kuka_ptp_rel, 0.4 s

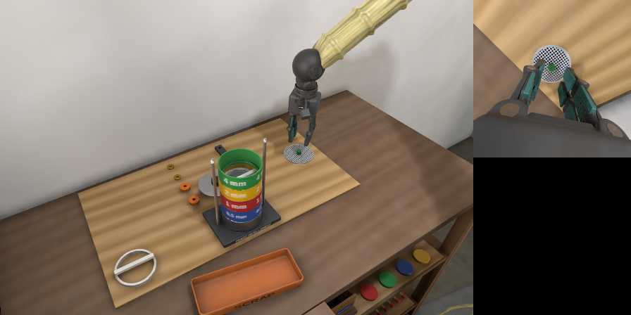R joints 167 58 -12 121 107 53 -51, 536 -535 85, 0 0 -100, 97 -23 0, 36. Torso joints 596. Base. Camera 552 348 748, 16 -74 -65, -98 -18 -3

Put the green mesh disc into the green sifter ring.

PTP_REL {A1 -3.87, A2 0.97, A3 0.73, A4 -0.13, A5 -2.90, A6 -2.43, A7 1.83}
